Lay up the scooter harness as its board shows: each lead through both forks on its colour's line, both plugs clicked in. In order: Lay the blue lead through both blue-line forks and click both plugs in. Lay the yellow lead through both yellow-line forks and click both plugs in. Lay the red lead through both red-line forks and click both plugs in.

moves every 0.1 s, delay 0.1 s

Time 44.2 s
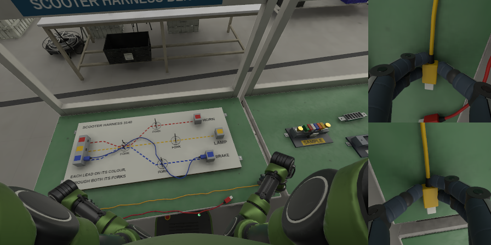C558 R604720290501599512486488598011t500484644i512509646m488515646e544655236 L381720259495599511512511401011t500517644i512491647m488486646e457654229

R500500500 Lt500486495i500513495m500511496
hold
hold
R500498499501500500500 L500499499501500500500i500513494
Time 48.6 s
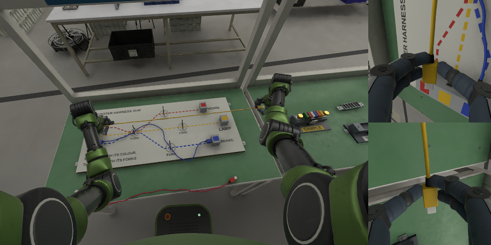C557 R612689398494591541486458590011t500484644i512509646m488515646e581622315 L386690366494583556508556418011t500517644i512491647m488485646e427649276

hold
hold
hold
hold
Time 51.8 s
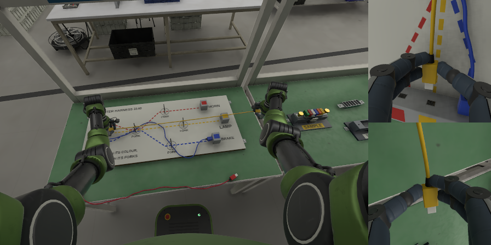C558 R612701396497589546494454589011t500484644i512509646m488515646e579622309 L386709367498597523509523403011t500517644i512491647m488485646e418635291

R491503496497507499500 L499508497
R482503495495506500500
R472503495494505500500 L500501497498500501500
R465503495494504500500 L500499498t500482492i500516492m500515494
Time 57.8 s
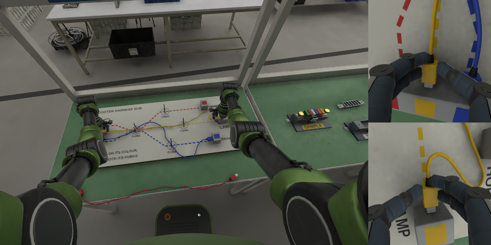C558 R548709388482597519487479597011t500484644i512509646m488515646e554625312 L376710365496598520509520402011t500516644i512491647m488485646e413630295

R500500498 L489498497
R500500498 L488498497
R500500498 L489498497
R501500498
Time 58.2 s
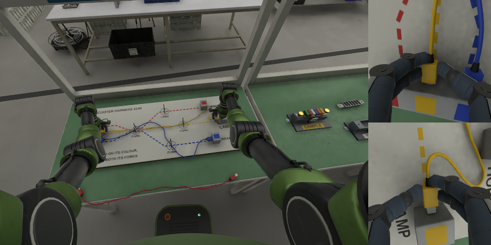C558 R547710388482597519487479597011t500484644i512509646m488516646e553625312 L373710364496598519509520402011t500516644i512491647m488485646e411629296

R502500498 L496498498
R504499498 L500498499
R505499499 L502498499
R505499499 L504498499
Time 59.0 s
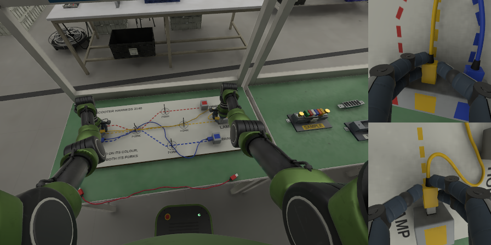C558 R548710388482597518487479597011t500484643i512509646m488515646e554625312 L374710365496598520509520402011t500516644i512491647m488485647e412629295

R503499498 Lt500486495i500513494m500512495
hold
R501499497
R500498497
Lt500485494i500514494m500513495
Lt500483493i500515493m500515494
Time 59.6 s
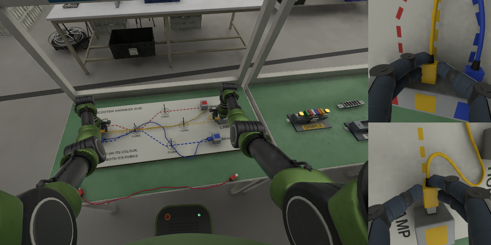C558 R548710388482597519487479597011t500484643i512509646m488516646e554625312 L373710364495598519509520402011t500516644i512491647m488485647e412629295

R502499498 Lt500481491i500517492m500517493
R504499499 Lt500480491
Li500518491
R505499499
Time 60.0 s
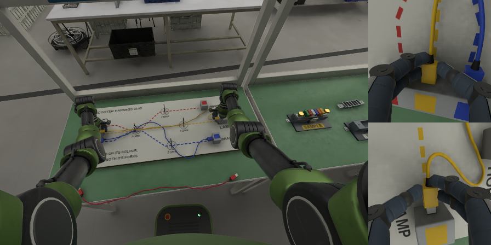C558 R548710388483597518487479597011t500484643i512509646m488515646e553625312 L373710364495598519509520402011t500516644i512491647m488485647e412629295

hold
hold
R504499498
R503499498
R501500498
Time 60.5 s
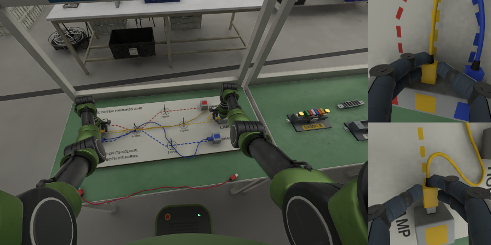C558 R548710388482597518487479597011t500484643i512509646m488515646e554625312 L374710365495598520509520402011t500516644i512491647m488485647e412629295

R500500498
hold
R501500499
R502500499
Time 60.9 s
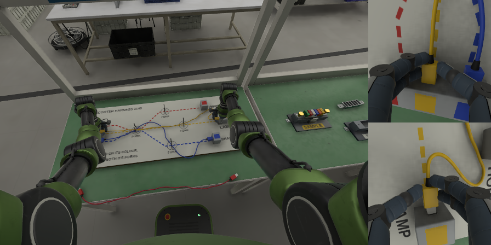C558 R548710388483597519487479597011t500484643i512509646m488515646e553625312 L373710364495598519509520402011t500516644i512491647m488485647e412629295

R504499499
R505499499
hold
hold
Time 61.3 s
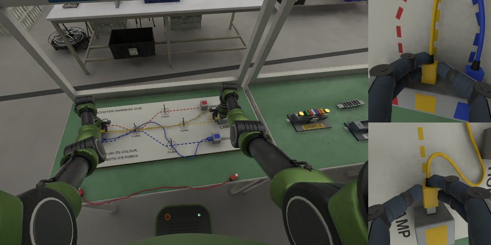C558 R548710388483597518487479597011t500484643i512509646m488515646e554625312 L374710365495598520509520402011t500516644i512491647m488485647e412629295

hold
hold
R503499499
R501499498
R500499498
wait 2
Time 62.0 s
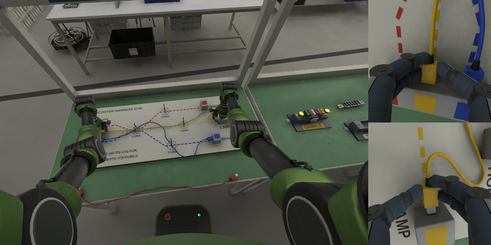C558 R548710388483597518487479597011t500484643i512509646m488515646e554625312 L374710365495598519509520402011t500516644i512491647m488485647e412629295

R502498499
R504498499
R505498499
hold
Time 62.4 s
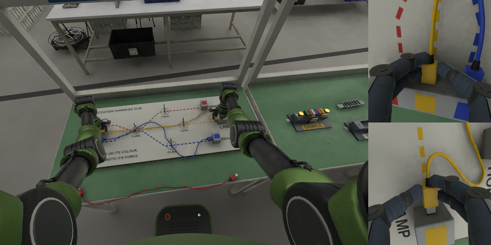C558 R548710388483597518487479597011t500484643i512509646m488515646e554625312 L373710364495598519509520402011t500516644i512491647m488485647e412629295

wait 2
R503499498
R501499498
R500500498
hold
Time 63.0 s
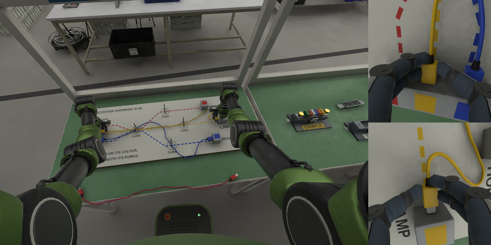C558 R548710388482597518487479597011t500484643i512509646m488515646e554625312 L374710365495598519509520402011t500516644i512491647m488485647e412629295

R501499498
R502499498
R504499498
hold
R505499499
hold
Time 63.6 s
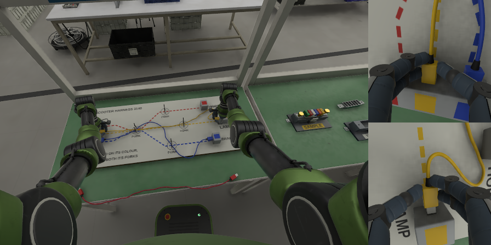C558 R548710388483597519487479597011t500484643i512509646m488515646e554625312 L374710364495598520509520402011t500516644i512491647m488485647e412629295

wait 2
R504499498
R503499498
R501499498
R500498498
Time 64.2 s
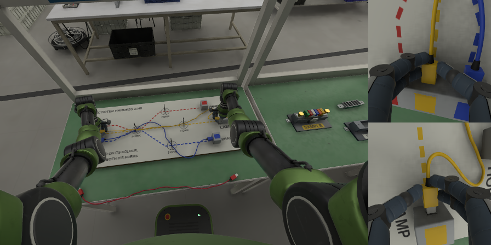C558 R548710388482597518487479597011t500484643i512509646m488515646e554625312 L374710365495598520509520402011t500516644i512491647m488485647e412629295

hold
hold
R502499498
R504499498
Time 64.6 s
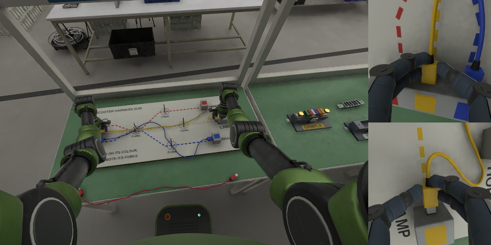C558 R548710388483597519487479597011t500484643i512509646m488515646e553625312 L373710364495598519509520402011t500516644i512491647m488485647e412629295

R505499498
hold
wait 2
R503500498
R501500498
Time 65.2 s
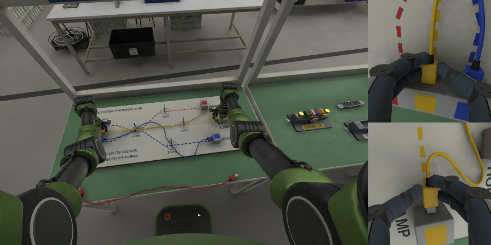C558 R548710388482597519487479597011t500484643i512509646m488516646e554625312 L374710365495598520509520402011t500516644i512491647m488485647e412629295

R500501497
hold
hold
R502499498
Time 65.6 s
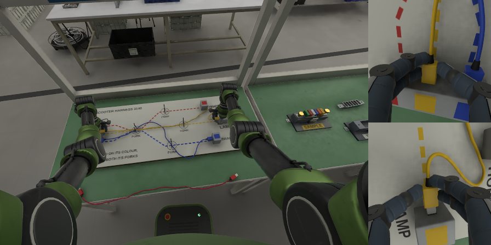C558 R548710388483597519487479597011t500484643i512509646m488516646e553625312 L373710364495598519509520402011t500516644i512491647m488485647e412629295

R504499499
R505499499
hold
hold
hold
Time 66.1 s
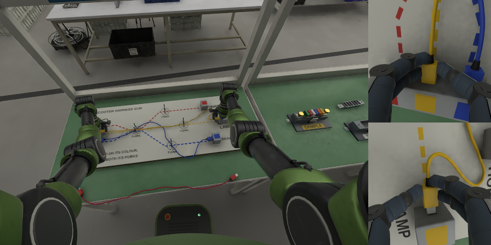C558 R548710388482597518487479597011t500484643i512509646m488515646e554625312 L374710365496598520509520402011t500516644i512491647m488485647e412629295

hold
R503499498
R501499498
R500499498
hold
R501498499
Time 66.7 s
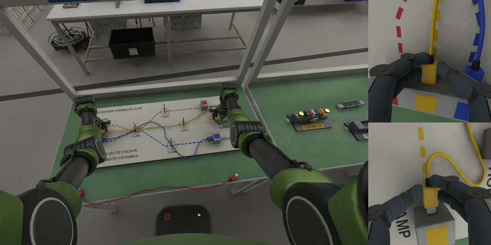C558 R548710388483597519487479597011t500484643i512509646m488516646e554625312 L373710364495598519509520402011t500516644i512491647m488485647e412629295

R502498499
R504498499
hold
R505499499
hold
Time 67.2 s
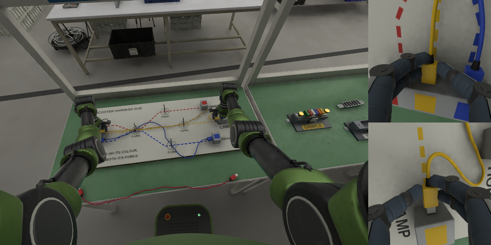C558 R548710388483597518487479597011t500484643i512509646m488515646e554625312 L373710364495598520509520402011t500516644i512491647m488485647e412629295

hold
hold
hold
R503499498501500498500
R502500498501500496500
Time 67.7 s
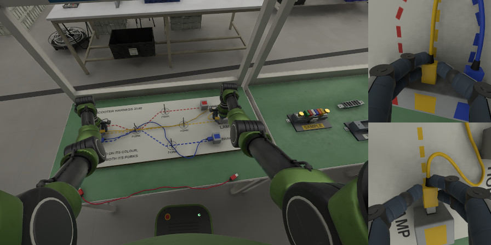C558 R548710388482597518487479597011t500484643i512509646m488515646e554625313 L374710365495598520509520402011t500516644i512491647m488485647e412629295

R499500498501501492500
R497501498501501490500
R497501498501501490500
R498500497501500492500
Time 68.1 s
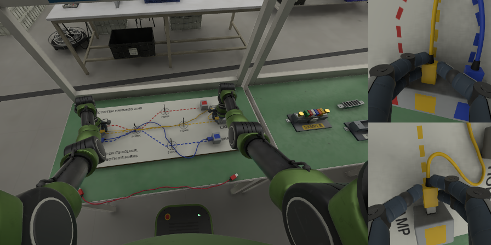C558 R548710388489597519486479597011t500484643i512509646m488516646e552626311 L374710364495598519509520402011t500516644i512491647m488485647e412629295

R500500498501500494500
R502499498
R505499499
R505499499
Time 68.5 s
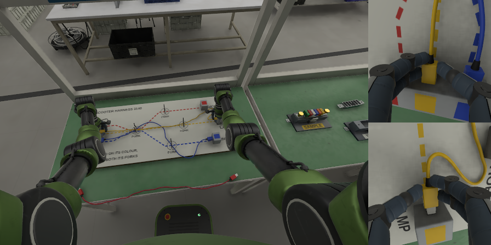C558 R547710388496598520484479597011t500484643i512509646m488516646e550627311 L373710364495598519509520402011t500516644i512491647m488485647e412629295

R505499499
R504499498
R504499498
hold
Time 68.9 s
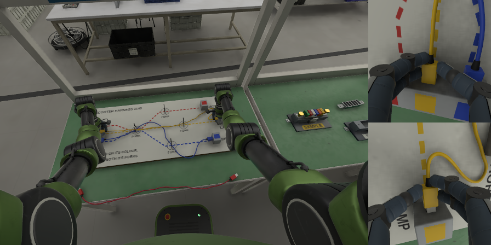C558 R548711388497598520484479597011t500484643i512509646m488515646e550626311 L373710364495598519509520402011t500516644i512491647m488485647e412629295

hold
hold
R504499499
R505499499
R509499499
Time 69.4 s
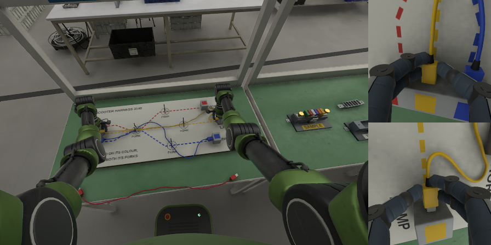C558 R549711388497598520484479597011t500484643i512509646m488516646e550627311 L374710364495598520509520402011t500516644i512491647m488485647e412629295

R511499500
R513499500
R514499500
R513499500
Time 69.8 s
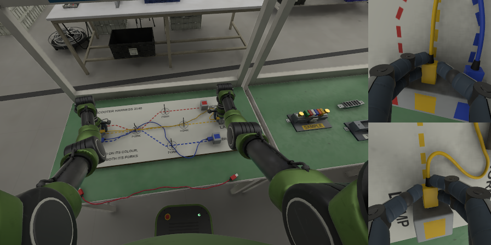C558 R551710389497598520484480597011t500484643i512509646m488515646e551626311 L374710365496598520509520402011t500516644i512491647m488485647e412629295

Lt500482492i500516492m500516493
R506499499 Lt500484493i500515493m500515494
R503499498 Lt500486495i500513494m500512495
R501499498
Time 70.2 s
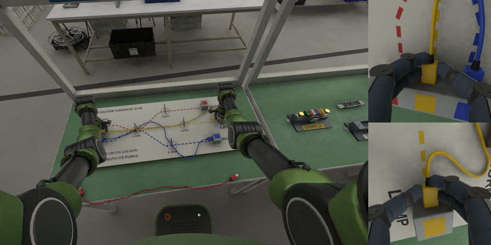C558 R552710389496598520484480597011t500484643i512509646m488515646e552625312 L374710365496598520509520402011t500516644i512491647m488485647e413629296

R499499498
Lt500485494i500514494m500513495
Lt500483493i500515493m500515494
Lt500481491i500517492m500516493
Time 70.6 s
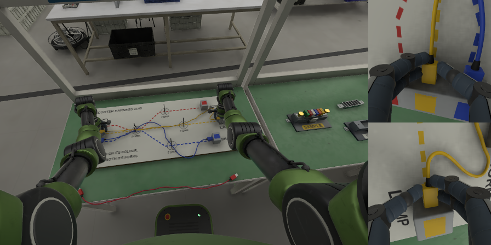C558 R551710389497598520485479597011t500484643i512509646m488516646e551626311 L373710364495598519509520402011t500516644i512491647m488485647e412629295

Lt500480491m500517493
hold
Li500518491
hold
R500499498
R499499498
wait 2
R500499498t500516493i500487494m500485494 L501498499t500483493i500515493m500515494
R502499498t500506498i500498498m500494498 Lt500493497i500503497m500506497
Rt500495501i500510500m500504500 L500498498t500504500i500490499m500495499
Rt500491502i500514501m500508501 Lt500508501i500486500m500492500
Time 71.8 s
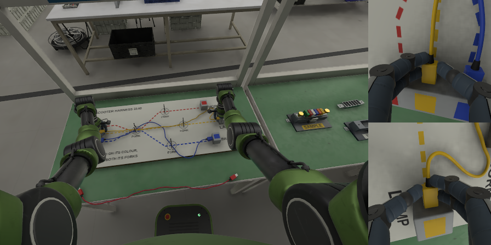C558 R550710389497598520484479597011t500484644i512509646m488516646e551626311 L373710364495598519509520402011t500516644i512491647m488485647e412629295

Rt500490502i500515501m500508500 Lt500509501i500485500m500492500
R500498498i500510501 L501497499i500487501
R500496498501500501500t500498500i500504500m500502500 L502495499501500500500t500503501i500495500
R499492498503501501500 L503492499503500500500i500499500m500499500
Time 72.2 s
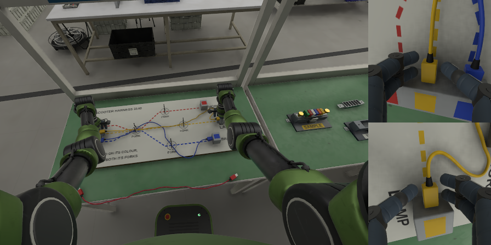C558 R551710389497598520484479597031t500475645i512523647m488523647e551626311 L373710364495598520509520402031t500524645i512476646m488477646e411629295

R498486497507501501500t500501500 L503487498507499500500i500502500
R498480495512501502500 L504481496512498500500m500501500
R500477489517501502500 L506477493515499500500
R504476482519501503500 L509476488517502500500
